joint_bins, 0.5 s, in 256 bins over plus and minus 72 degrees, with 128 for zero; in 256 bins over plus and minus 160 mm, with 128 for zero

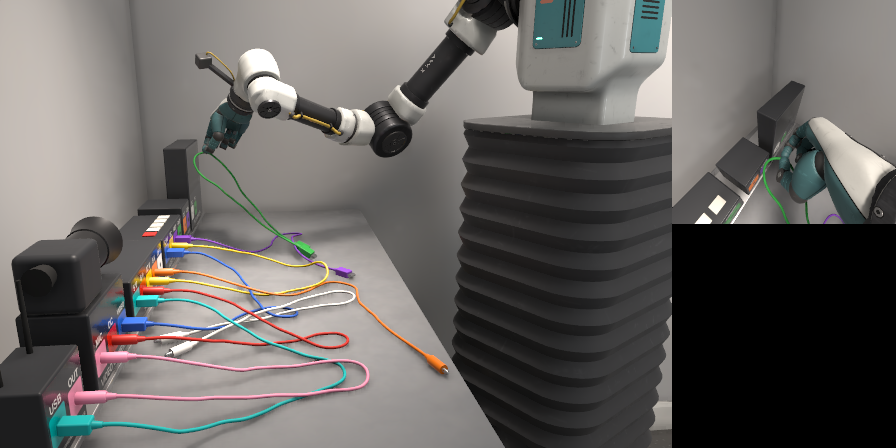R joints 16 35 95 -9 -97 111, 461 -552 971, 44 -15 -88, -34 -94 0, 0, tips 17 43 107, 19 54 109, 7 45 63, -10 43 56, -22 42 51. Torso joints 384. Base. Camera 915 535 1132, -57 -78 -26, -81 59 0

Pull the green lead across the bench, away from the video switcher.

129 145 143 149 120 122 0 128 128 128 128 128 128 128 128 128 128 128 128 128 128 128 128 128 128 128
